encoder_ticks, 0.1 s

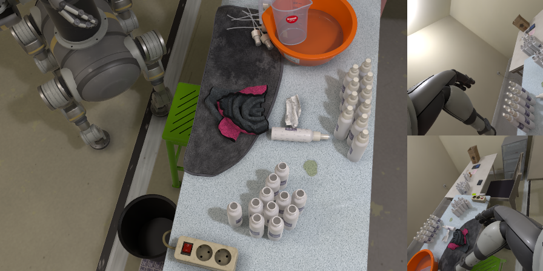R joints 148 28 -52 133 -94 101 -15, 513 33 437, 22 82 -53, 80 -46 -38, 81, tips 13 -10 103, 18 89 104, 3 90 105, -11 90 102, -24 88 86. L joints 62 139 -26 120 76 -16 48, 628 464 389, 47 23 -85, -88 -1 -48, 81, tips 13 10 103, 18 -89 104, 3 -90 105, -11 -90 102, -24 -88 86. Torso joints 96. Camera 1288 -39 1234, -42 14 -90, 48 87 -9
3730,2365,1452,3565,981,3200,1879,81,13,-10,103,18,89,104,3,90,105,-11,90,102,-24,88,86,2755,3628,1749,3411,2911,1869,2597,81,13,10,103,18,-89,104,3,-90,105,-11,-90,102,-24,-88,86,96

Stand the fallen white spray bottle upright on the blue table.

3732,2364,1452,3565,982,3200,1879,81,13,-10,103,18,89,104,3,90,105,-11,90,102,-24,88,86,2647,3617,1817,3346,2757,1977,2742,81,13,10,103,18,-89,104,3,-90,105,-11,-90,102,-24,-88,86,96
